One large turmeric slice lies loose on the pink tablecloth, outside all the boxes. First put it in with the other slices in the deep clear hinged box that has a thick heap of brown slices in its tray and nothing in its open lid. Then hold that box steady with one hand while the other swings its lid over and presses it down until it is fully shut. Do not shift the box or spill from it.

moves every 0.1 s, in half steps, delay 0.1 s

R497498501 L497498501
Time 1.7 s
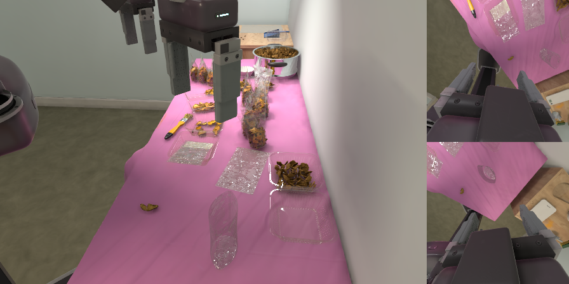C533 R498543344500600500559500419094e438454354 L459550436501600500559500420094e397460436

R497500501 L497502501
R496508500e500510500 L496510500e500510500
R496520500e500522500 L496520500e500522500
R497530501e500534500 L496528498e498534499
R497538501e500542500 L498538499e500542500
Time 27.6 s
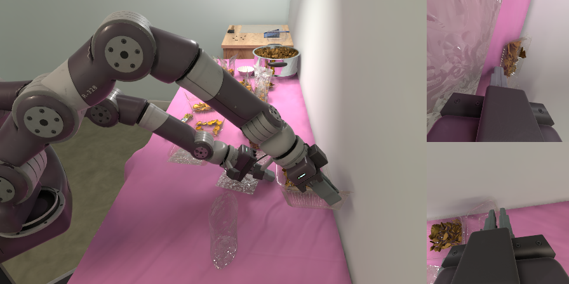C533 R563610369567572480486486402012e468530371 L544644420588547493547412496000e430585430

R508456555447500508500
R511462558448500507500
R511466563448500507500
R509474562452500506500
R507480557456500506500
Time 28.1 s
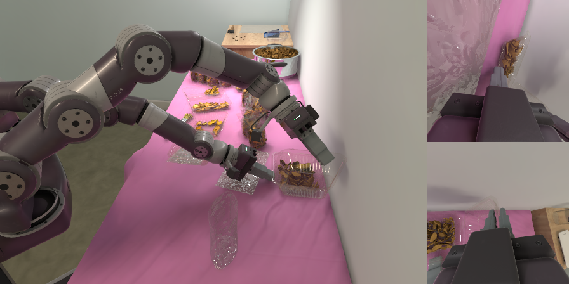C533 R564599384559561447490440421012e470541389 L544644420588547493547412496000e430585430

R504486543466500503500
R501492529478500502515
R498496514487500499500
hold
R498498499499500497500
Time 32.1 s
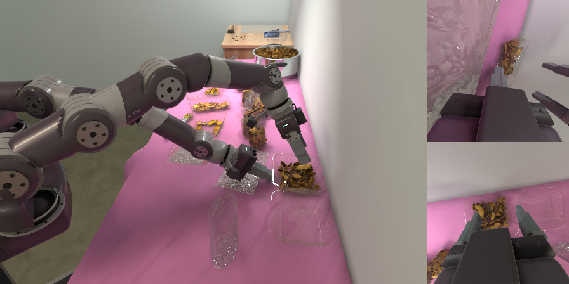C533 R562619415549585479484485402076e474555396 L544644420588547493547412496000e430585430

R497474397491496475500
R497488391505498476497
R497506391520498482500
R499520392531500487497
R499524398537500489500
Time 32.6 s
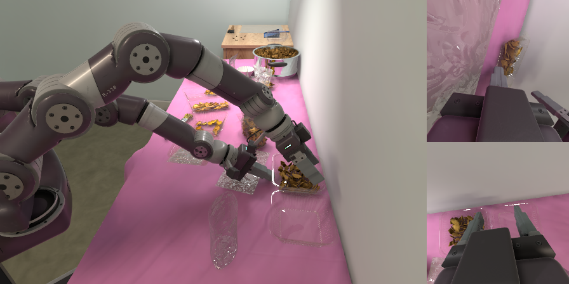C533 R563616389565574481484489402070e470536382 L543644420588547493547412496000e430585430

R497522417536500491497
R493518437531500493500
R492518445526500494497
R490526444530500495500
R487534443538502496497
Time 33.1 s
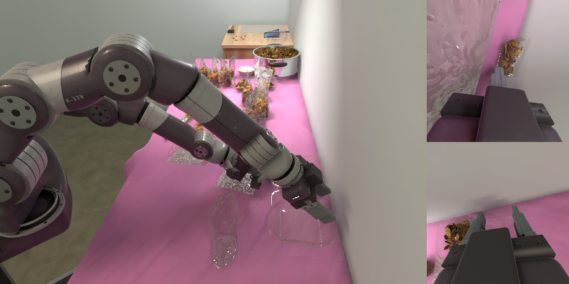C533 R563621368571570503484519403061e467538364 L544644420588547493547412496000e430585430

R483538446543500496500
R481536456545500495497
R484530465542500493500
R486522475533500494497
R489516485521500496500
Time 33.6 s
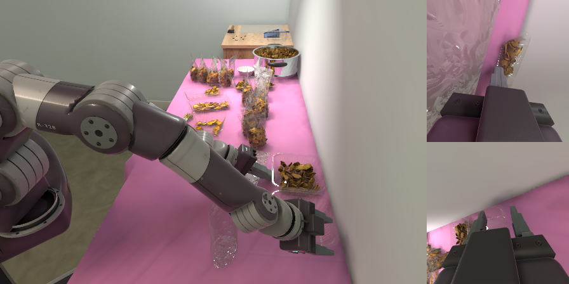C533 R560630355574562527486554417055e463552349 L544644420588547493547412496000e430585430

R494506493510500497497
hold
R497498501500500500497
hold
R498496499500500500497
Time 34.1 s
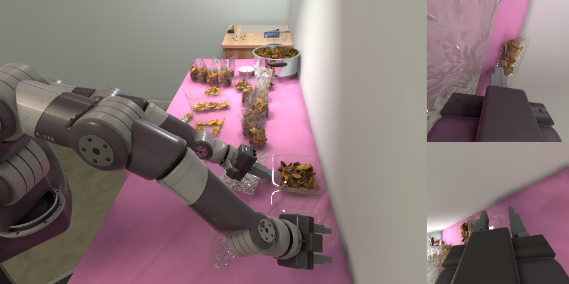C533 R559632353575557533487562422046e464555346 L544644420588547493547412496000e430585430

R498496499
R497498501500500500497
R497498501
R497498501500500500497
R499508508
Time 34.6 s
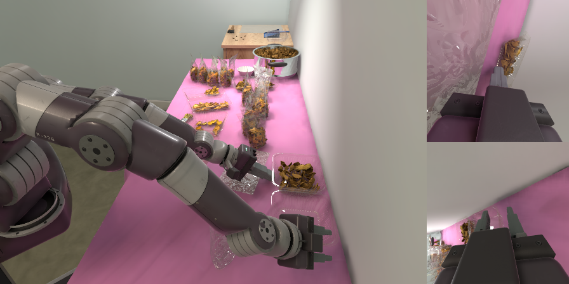C533 R559632353575557533487562423040e464555346 L544644420588547493547412496000e430585430

R499518517500498500497
R500522522
R501520520
R499518517
R498516514
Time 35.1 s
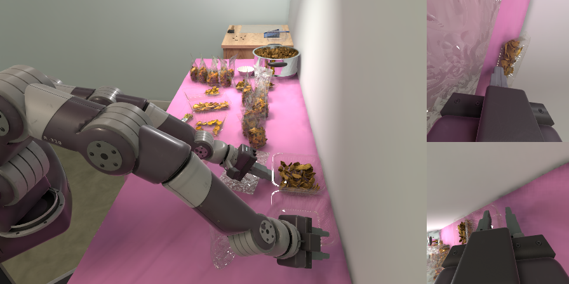C533 R560637357574558534487562422034e465559348 L544644420588547493547412496000e430585430

hold
hold
R497496501
R497498501498500499497
hold
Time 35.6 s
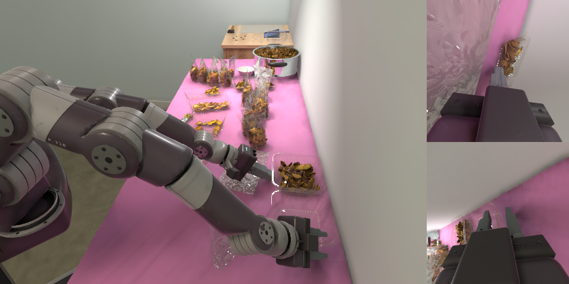C533 R560640359574558534487562422034e465561349 L544644420588547493547412496000e430585430

R497496501500500500497
hold
R498496499500500500497
hold
R497498501500500500497
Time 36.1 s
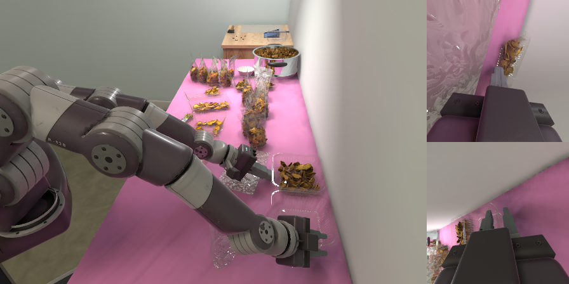C533 R560640359574558534487562422025e465561349 L544644420588547493547412496000e430585430

hold
R497496501500500500497
hold
R498496499500500500497
hold
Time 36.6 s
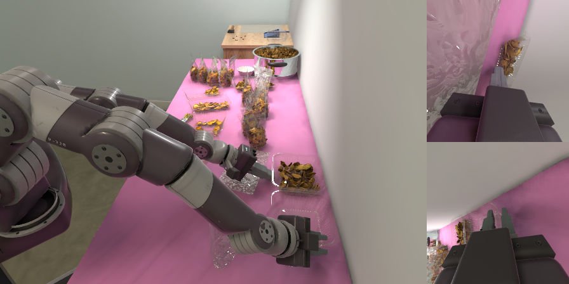C533 R560639359574558534487561422019e465561349 L544644420588547493547412496000e430585430

R497498501500500500497
hold
R497498501500500500497
hold
hold
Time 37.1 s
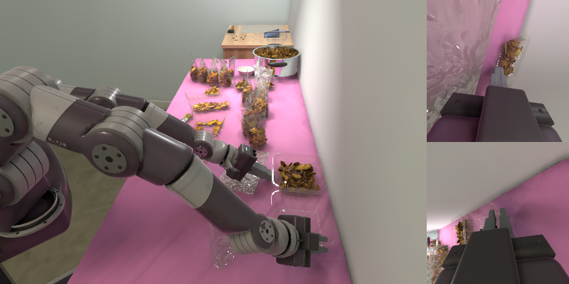C533 R560639359574558534487561422012e465561349 L544644420588547493547412496000e430585430

hold
hold
hold
R498488499493500501500
R498476499484500502500
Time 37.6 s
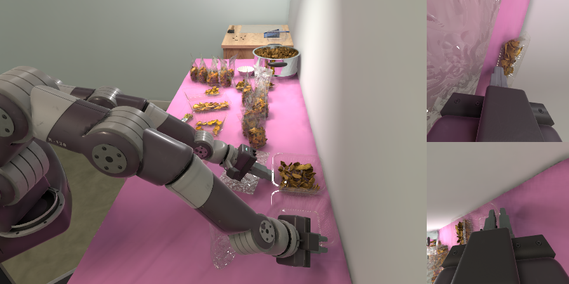C533 R560639359574558534487562422012e465561349 L543644420588547493547412496000e430585430

R497458501473500502500
R498446504464500505500
R500436511456500508500
R501432513451500508500
R502440516458500507500
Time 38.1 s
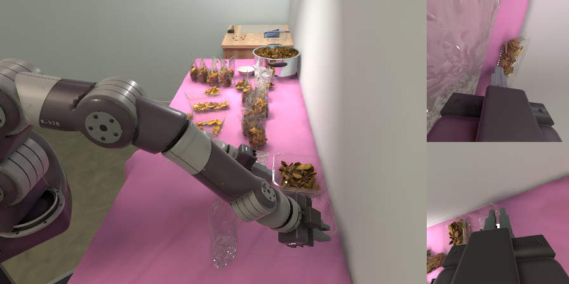C533 R560629360572568517485539409012e464548355 L543643420588547493547412496000e430585430

R502454516468500504500
R502462516472500504500
R502462516472500504500
R501458524465500505500
R500452530458500507500
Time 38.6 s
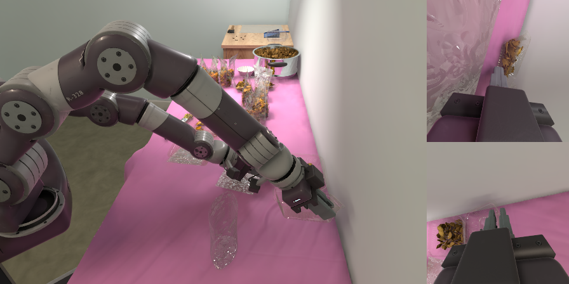C533 R562617364569573495484509402012e468531363 L544644420588547493547412496000e430585430

R500448541453500509500 L496496500
R504446549449500509500 L494496500
R508450555447500508500
R510452560448500507500 L496498500
R510458565446500506500 L496496500
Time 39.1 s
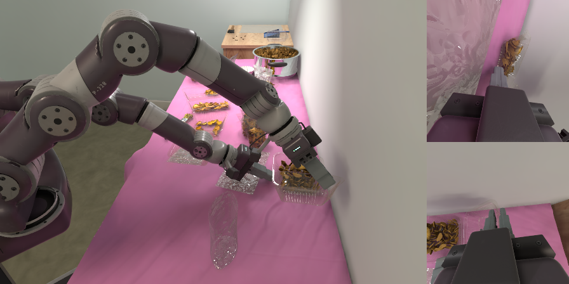C533 R563606374563569465485467407012e468532378 L543644420588547493547412496000e430584430

R511464567446500506500
R510472565450500506500 L496496500
R509480562455500505500 L494498500
R507484551464500505500
R505490536473500502500 L496498500
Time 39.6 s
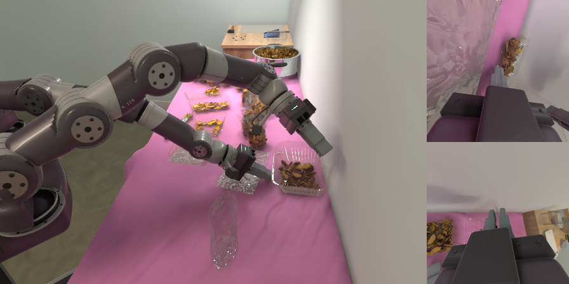C533 R565599389558554439488431428012e472551396 L543644421588547493547412496000e430583430

R501494518485500500500
R498496506
hold
hold
hold
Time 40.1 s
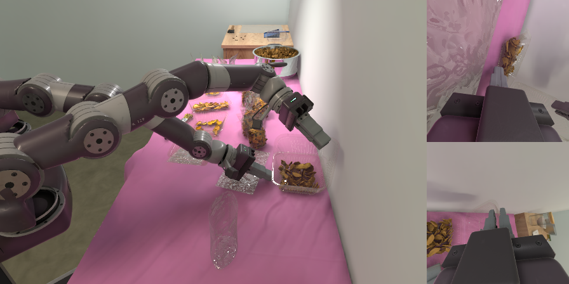C533 R566598395557544431490420441012e474565401 L543644421588547493547412496000e430583430

hold
hold
hold
hold
hold
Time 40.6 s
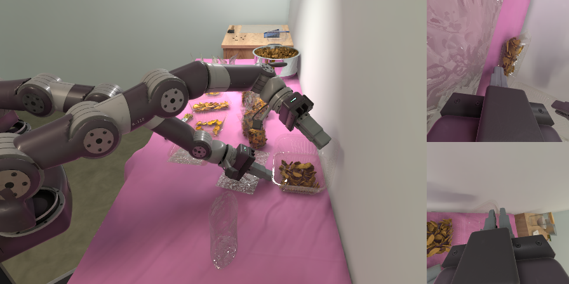C533 R566598395557544431490420441012e474565401 L543644421588547493547412496000e430583430

hold
hold
hold
R494496504496498498500
R493496508494496500500
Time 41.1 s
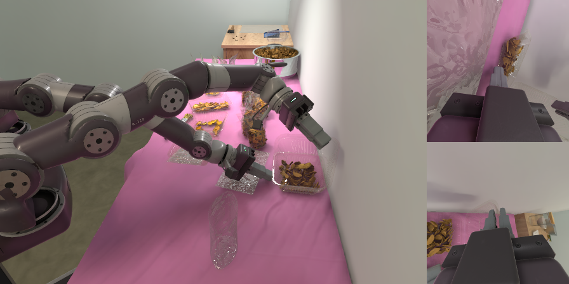C533 R566598395557544431490420441012e474565401 L543644421588547493547412496000e430583430

R491496511493494501500
R488494513491494501500
R488494514491496501500
R491494511493496501500
R493496506
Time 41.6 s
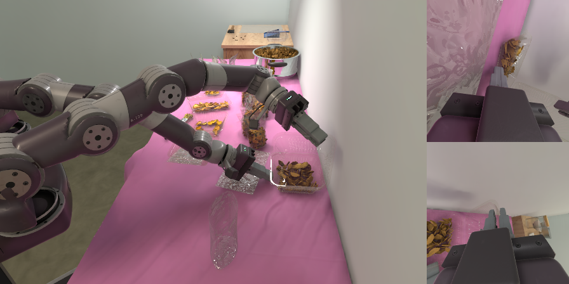C533 R565597398560540430493416446012e472563403 L542644421588547493547412496000e430583430

hold
R496498500500500500500
hold
hold
hold
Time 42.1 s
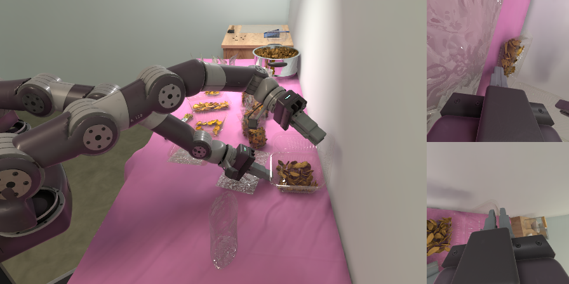C533 R565597399561538430494415448012e472563403 L542644421588547493547412496000e430583430

hold
R494496500
hold
R494498500
hold
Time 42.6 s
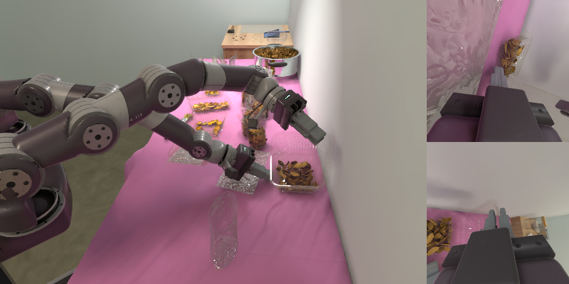C533 R565597399561538430493415448012e472563403 L542644421588547493547412496000e430583430

hold
hold
hold
hold
hold
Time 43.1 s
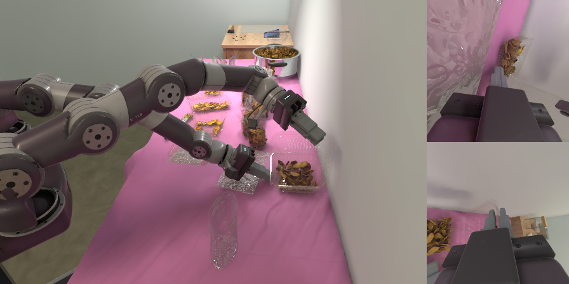C533 R564597399561538430493415448012e472563403 L542644421588547493547412496000e430583430

hold
hold
hold
hold
hold
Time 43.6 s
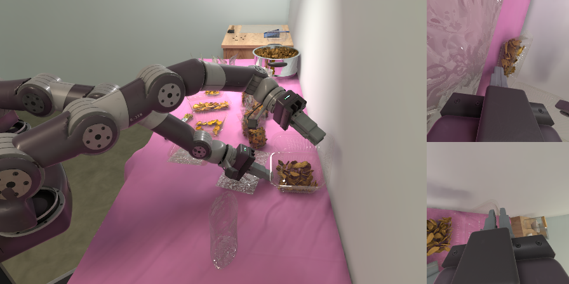C533 R564597399561538430493415448012e472563403 L542644421588547493547412496000e430583430

R498500499
R501502498500500500507
hold
hold
hold
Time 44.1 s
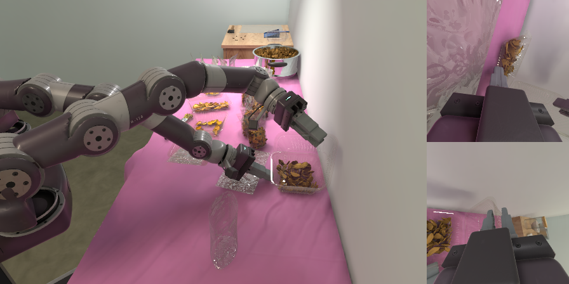C533 R565598399561538430493415448019e472564403 L543643421588547493547412496000e430583430

R495496502503500499500
R492498519514500497500
R489500539526500494503
R484500554536500491500
R482504564541498489503 L498496499
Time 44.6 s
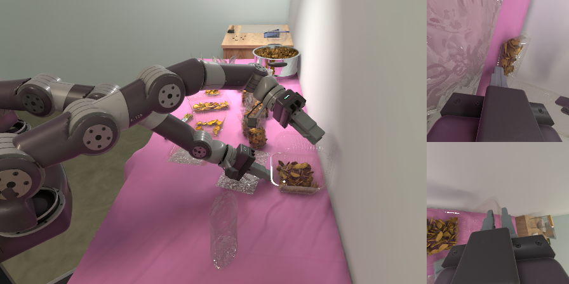C533 R565598402561542433492419442019e471563404 L543644421588547493547412496000e430583430

R483508567543498490500
R485512567541498491500
R486518566538498492500
R486524561533498492503
R485528559531498493500
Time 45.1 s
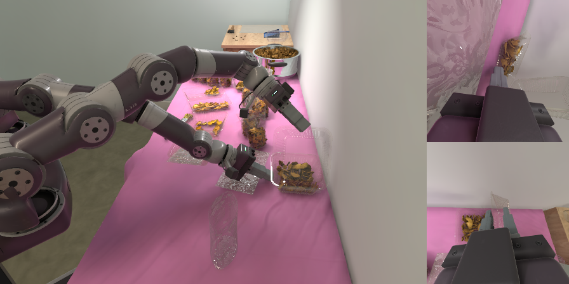C533 R561600419566557452487445417025e468557407 L543644420588547493547412496000e430583430

R482528553528500494500
R481508540521500496500
R484484524515500500504
R491476496516500509500
R500482468521504517505
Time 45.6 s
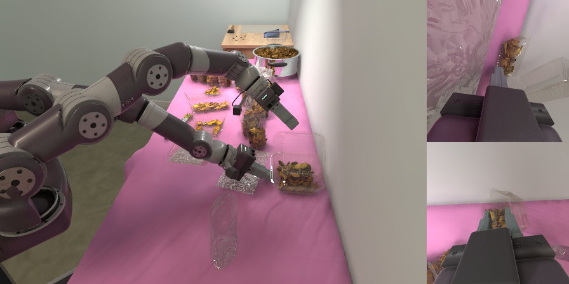C533 R558605433569564467485469406032e465554409 L543644421588547493547412496000e430583430

R508500449526506526500 L498498499
R514514445531506530503
R513530453528506527500
R510540465522506520500
R503550482514504512500
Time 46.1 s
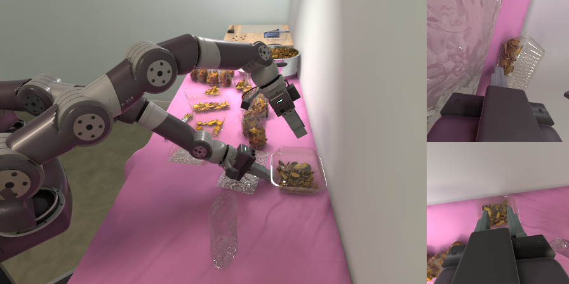C533 R560605423555581480485486402040e470550398 L543644420588547493547412496000e430584430

R500554496
R497550503
R497542503
R495524502
R496506500
